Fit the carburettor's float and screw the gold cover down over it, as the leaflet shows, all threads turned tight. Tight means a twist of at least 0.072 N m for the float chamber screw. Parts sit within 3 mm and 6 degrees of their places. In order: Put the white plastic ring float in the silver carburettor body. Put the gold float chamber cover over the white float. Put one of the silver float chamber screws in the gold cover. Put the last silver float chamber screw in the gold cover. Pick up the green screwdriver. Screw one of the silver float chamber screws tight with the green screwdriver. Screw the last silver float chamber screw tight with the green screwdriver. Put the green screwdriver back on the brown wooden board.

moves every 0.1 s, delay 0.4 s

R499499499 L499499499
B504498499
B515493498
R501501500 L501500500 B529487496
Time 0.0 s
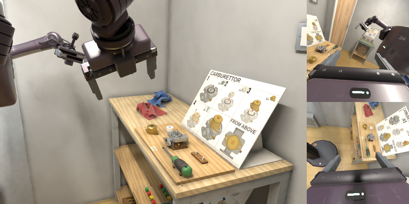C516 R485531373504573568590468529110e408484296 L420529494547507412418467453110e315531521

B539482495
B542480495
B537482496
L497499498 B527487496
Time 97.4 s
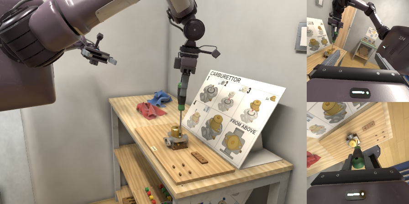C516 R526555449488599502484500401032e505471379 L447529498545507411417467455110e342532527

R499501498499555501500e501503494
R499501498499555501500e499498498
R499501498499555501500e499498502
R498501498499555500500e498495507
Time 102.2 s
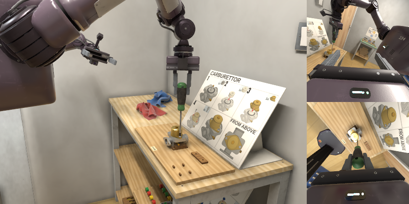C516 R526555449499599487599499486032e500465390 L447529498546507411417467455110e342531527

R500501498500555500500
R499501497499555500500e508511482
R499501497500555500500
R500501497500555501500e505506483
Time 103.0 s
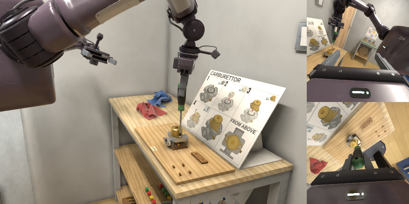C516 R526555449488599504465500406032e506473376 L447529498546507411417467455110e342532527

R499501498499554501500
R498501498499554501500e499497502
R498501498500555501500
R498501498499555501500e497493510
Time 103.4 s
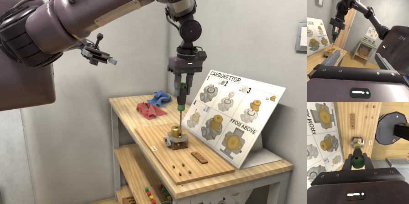C516 R526555449494599511411500455032e507475369 L447529498545507411417467455110e342531527

R499501498499555501500e496492515
R498501499499553501500
R498501499499536501500
R499501498500514501500
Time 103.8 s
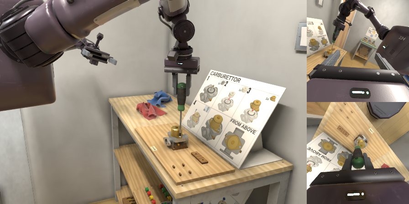C516 R525555449506599512411500546032e507474368 L447529498545507411417467455110e342531527

hold
hold
R499499498499494501500
R499497499499485501500e498496500
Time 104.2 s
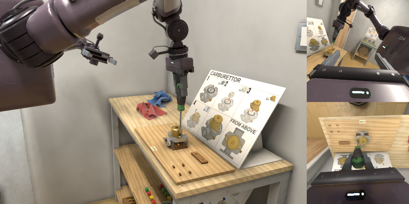C516 R525555449512599505463500593032e506473373 L447529498545507411417467455110e342532527

R499497498499468501500
R499498498500452500500e498495492
R499499497500445501500
R500499498500443500500
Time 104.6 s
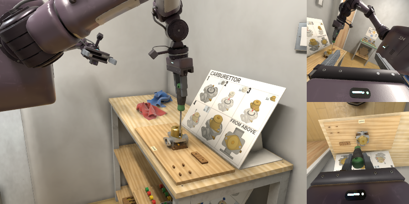C516 R525555449512599505465499594032e507473373 L447529498545507411417467455110e342532527

R500500498500443500500e496494502
R500500499500444500500
R500499499500444500500
R500499499500443500500e494488517
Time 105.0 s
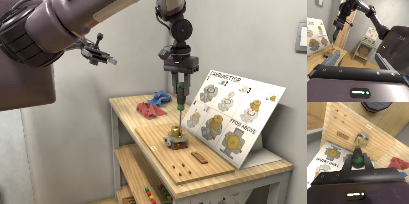C516 R525554448506599511414499551032e506471369 L447529498545507411417467455110e342531527

R499500499500443500500
R499499499500444499500
R499499499500445499500e496497522
R500500499500446500500e498502522
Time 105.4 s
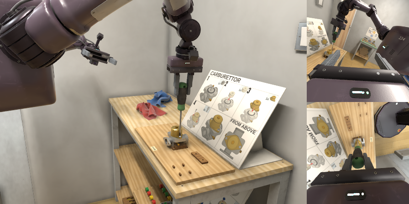C516 R526554448496599512402499478032e504468370 L447529498545507411417467455110e342532527

R500500499500445500500e497501523
R500500498500444500500e496501522
R499499498500444500500
R499499498500444500500e492497519
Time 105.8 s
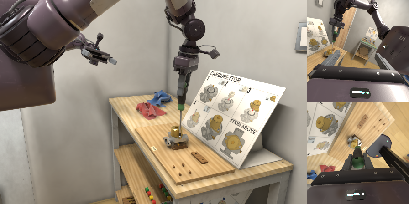C516 R526554449488599504463499407032e501464378 L447529498545507411417467455110e342531527

R499499498500443500500e495499515
R499500499500443500500
R499500499500444500500e494496508
R499499498500444500500e498499502
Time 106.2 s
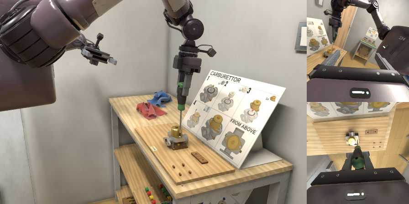C516 R526555449489599494545500411032e499463387 L447529498546507411417467455110e342532527

R499499498500444501500e500499498
R500500498500447501500e502500495
R500501498500467501500
R499502498500492500500
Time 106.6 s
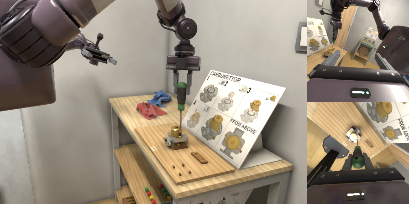C516 R525555449498599487597499477032e496461391 L447529498545507411417467455110e342532527

R499502499500511500500
R499501499500524500500
R500501499500537500500
R500501498500549501500e506511506
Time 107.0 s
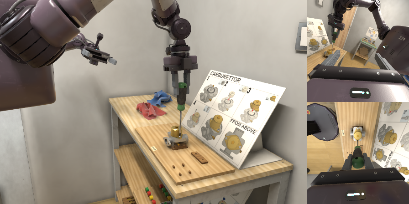C516 R525555449506599489590500544032e497460389 L447529498545507411417467455110e342532527

R500501498500555500500
R500501498500555500500e506510499
R500501497500555500500
R500501497500556500500e506507492
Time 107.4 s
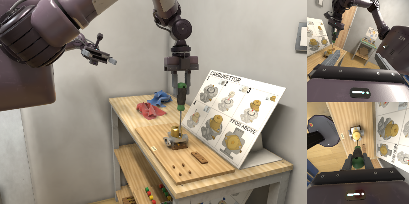C516 R525555449504599487597499523032e498463390 L447529498545507411417467455110e342532527

R500501497500556500500
R499501498500556500500e509509486
R499501498500555500500e506506485
R500501498500555500500
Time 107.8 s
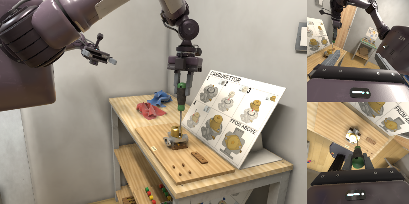C516 R526555449492599490578500437032e501467389 L447529498546507411417467455110e342532527

R499501498499555500500
R500501498500555500500e508512482
R500501497500555500500e503504483
R499501497500555500500
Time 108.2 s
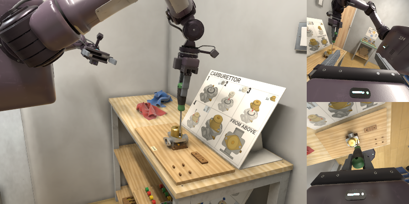C516 R526555449487599499504500400032e504469381 L447529498545507411417467455110e342532527

R499501498499555500500e503507490
R500501498499555501500e500500495
R499501498499555501500e499498498
R499501498499555500500e500500501
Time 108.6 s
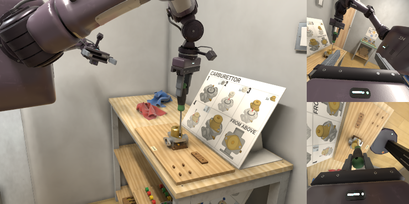C516 R526555449491599509428500430032e507474372 L447529498545507411417467455110e342532527

R499501498499555500500e498495506
R499501498500555501500
R499501498500554501500e497493514
R499501499499552501500
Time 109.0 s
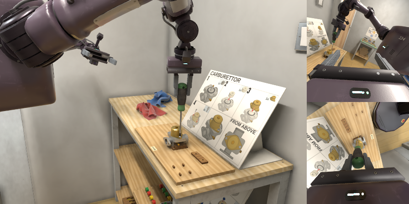C516 R526555449501599513400500508032e507475368 L447529498545507411417467455110e342532527

R499501499499534501500
Re499499506
R499501497500502500500
hold
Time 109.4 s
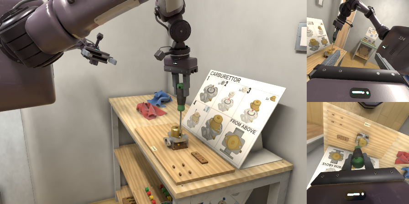C516 R525555449510599509439499579032e506473370 L447529498545507411417467455110e342532527

hold
R500499498499494501500
R500497499499485501500
R499497498500469501500
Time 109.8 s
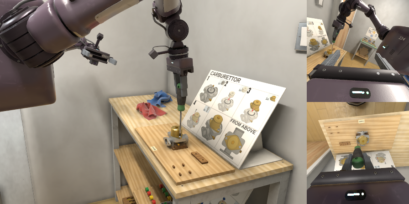C516 R525555449512599505466500594032e506472373 L447529498545507411417467455110e342532527

R499498497500455500500e499497492
R499499498500450500500
R500499498500449500500e497495498
R500500499500448500500
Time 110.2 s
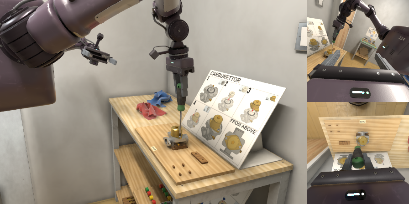C516 R525555449511599506456500590032e506472373 L447529498545507411417467455110e342532527

R500500499500448500500
R500499499500448500500
R499499498500448500500
R499499498500448499500e501500514
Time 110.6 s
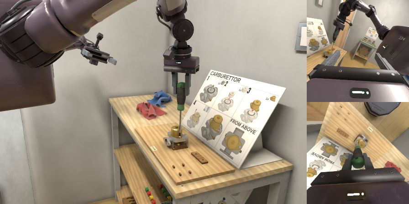C516 R525554448504599512407499538032e505470369 L447529498545507411417467455110e342532527

R499500499500448499500
R500500499500448500500
R500500499500448500500e496497523
R500499499500448499500
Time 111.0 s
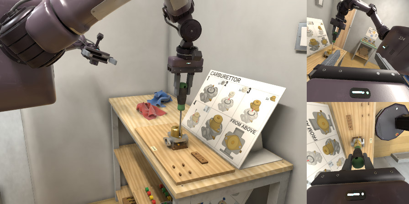C516 R526554449494599512408499460032e504468371 L447529498545507411417467455110e342532527

R499499499500448499500
R499499498500448500500e493496523
R499500498500452500500
R500501499500472500500
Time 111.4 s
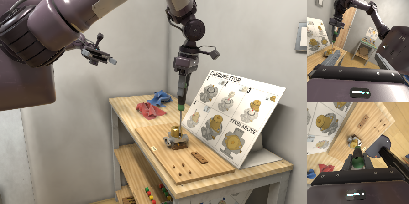C516 R526555449488599505456500410032e503467378 L447529498545507411417467455110e342531527

R500502498500494500500
R500501498500508500500
R500501497500515500500
R500501498500521500500
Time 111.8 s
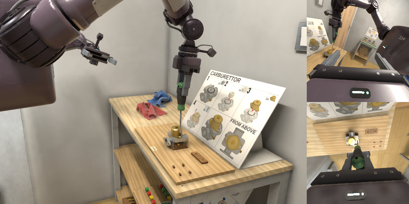C516 R525555449489599494541500409032e500464386 L447529498545507411417467455110e342532527

R500501498500527500500
R499501498500537500500
R499501498500547500500e509511484
R500501497500551500500
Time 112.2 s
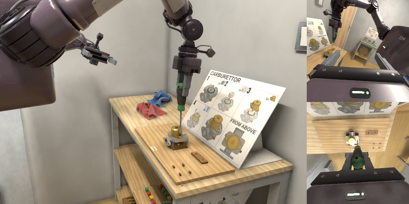C516 R526555449489599494539499408032e500464386 L447529498545507411417467455110e342532527

R500501497500552500500e508512483
R500501498500552500500
R499501498500552500500
R499501498500552500500e505510490
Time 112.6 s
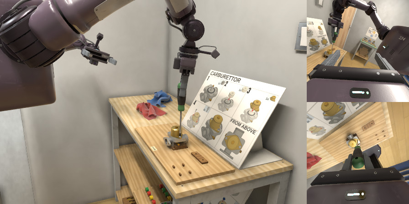C516 R526555449488599502482500402032e504468379 L447529498545507411417467455110e342532527

R500501498500551500500
R500501498500546501500e499499498
R500501498499539501500
R499501498499533500500
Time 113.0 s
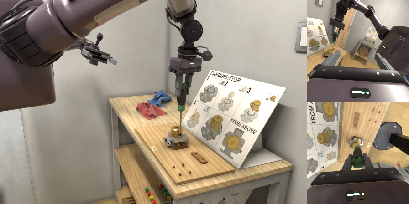C516 R526555449492599510423500437032e507474371 L447529498545507411417467455110e342532527

R499501498499528500500e501501504
R499501498500524500500
R499501498499519500500e499497506
R500501498499511500500
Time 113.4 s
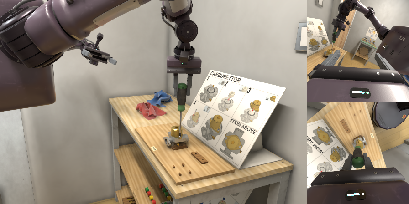C516 R526555449500599513400500504032e507475368 L447529498545507411417467455110e342532527

hold
hold
hold
R499496498500494500500
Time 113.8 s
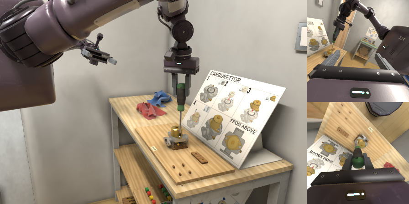C516 R525555449506599512411500545032e507475368 L447529498545507411417467455110e342532527

R499492498500486500500
R499490498499473500500e496492502
R499493498500461500500e496491503
R499493499500453500500e496491505
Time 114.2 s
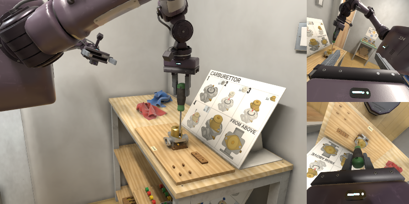C516 R525555449506599512412500547032e507474368 L447529498545507411417467455110e342532527

R500493499500449500500e495490510
R500493499500447500500e494489514
R500493499500447500500e493488517
R500493499500447500500e491486520
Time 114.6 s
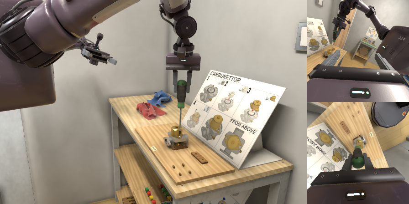C516 R525552448500599513400500502032e506472368 L447529498545507411417467455110e342532527

R499493499501447500500e489485523
R499493499500447500500e490489524
R500493499500447499500e490491525
R500494499500447500500
